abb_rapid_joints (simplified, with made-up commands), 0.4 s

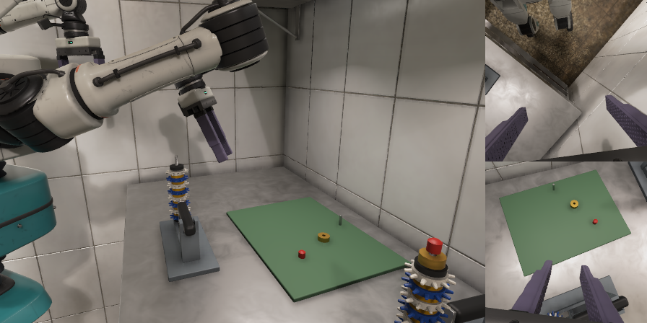R joints 131 59 -119 120 92 -103 -51, 402 -367 1075, 10 -40 -91, -97 -25 1, 46. L joints 126 26 -94 87 122 -103 64, 427 107 1200, 0 0 -100, 0 100 0, 128. Torso joints 390. Base. Camera -247 -697 1272, 88 38 -29, 39 -92 -1
T_ROB_R: MoveAbsJ [130.5,59.2,-118.5,119.9,92.0,-102.7,-51.3], v10, fine, tool0;
T_ROB_R: g_MoveTo 46.0;
T_ROB_L: MoveAbsJ [126.0,26.1,-94.2,87.3,122.1,-102.8,63.8], v10, fine, tool0;
T_ROB_L: g_MoveTo 128.0;
Set_torso [389.6];
Set_base [0.0,0.0,0.0];

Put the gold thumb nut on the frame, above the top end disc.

T_ROB_R: MoveAbsJ [128.2,70.2,-124.1,114.0,79.4,-97.9,-66.1], v300, fine, tool0;
T_ROB_L: MoveAbsJ [126.0,26.1,-94.2,87.2,122.1,-102.9,63.7], v10, fine, tool0;
